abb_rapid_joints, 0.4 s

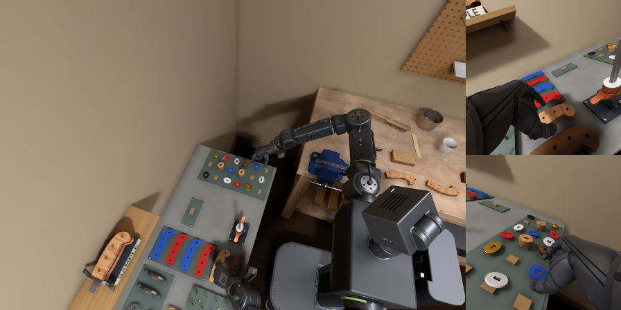R joints 96 94 -120 113 85 -23 30, 446 -374 30, 7 42 -90, 100 -9 3, 26, tips 13 13 104, 13 66 105, 5 37 62, -8 34 55, -18 32 50. L joints 107 58 -125 128 42 -37 97, 474 122 84, 0 -40 -92, -99 12 -5, 24, tips 13 -14 104, 13 -64 106, 6 -36 62, -8 -34 55, -18 -33 50. Torso joints 741. Base. Camera 409 237 1122, 14 -50 -86, -97 -25 -1
T_ROB_R: MoveAbsJ [96.1,94.4,-119.7,113.0,84.6,-23.2,30.3], vmax, fine, tool0;
T_ROB_R: g_MoveTo 26.0;
T_ROB_R: Set_thumb [12.6,12.7,104.3];
T_ROB_R: Set_index [12.6,65.9,105.2];
T_ROB_R: Set_middle [5.2,36.7,62.0];
T_ROB_R: Set_ring [-8.4,33.9,55.4];
T_ROB_R: Set_little [-17.6,32.5,49.8];
T_ROB_L: MoveAbsJ [106.8,57.6,-124.5,127.6,41.6,-36.8,96.6], vmax, fine, tool0;
T_ROB_L: g_MoveTo 23.7;
T_ROB_L: Set_thumb [12.7,-14.1,104.1];
T_ROB_L: Set_index [12.9,-64.5,105.7];
T_ROB_L: Set_middle [5.6,-36.3,62.0];
T_ROB_L: Set_ring [-8.1,-33.8,55.4];
T_ROB_L: Set_little [-18.3,-33.1,49.8];
Set_torso [741.4];
Set_base [0.0,0.0,0.0];

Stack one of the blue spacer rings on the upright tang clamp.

T_ROB_R: MoveAbsJ [93.5,91.3,-121.7,110.4,82.2,-18.2,32.9], vmax, fine, tool0;
T_ROB_R: g_MoveTo 21.5;
T_ROB_R: Set_thumb [12.6,16.7,104.3];
T_ROB_R: Set_index [12.6,61.9,105.2];
T_ROB_R: Set_middle [5.2,36.1,61.8];
T_ROB_R: Set_ring [-8.5,34.2,54.5];
T_ROB_R: Set_little [-18.1,32.5,49.2];
T_ROB_L: MoveAbsJ [106.8,57.6,-124.5,127.7,41.5,-36.8,96.6], vmax, fine, tool0;
T_ROB_L: Set_thumb [12.6,-14.1,104.1];
T_ROB_L: Set_index [12.8,-64.6,105.7];
T_ROB_L: Set_middle [5.6,-36.5,61.7];
T_ROB_L: Set_ring [-8.1,-33.8,54.7];
T_ROB_L: Set_little [-18.2,-33.1,49.9];
Set_base [-0.1,-0.1,0.0];
